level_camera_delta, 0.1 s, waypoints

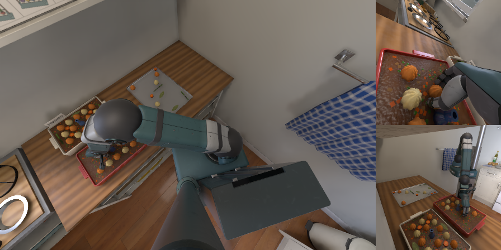R -491 740 98, -1 100 -2, -100 -1 4, 39, tips 15 20 125, 21 73 125, 4 74 126. Base. Camera 790, 0 93 36, 100 0 0

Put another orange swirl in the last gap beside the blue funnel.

R502460509500500500499t500501500i500500500m500500500 B500500500
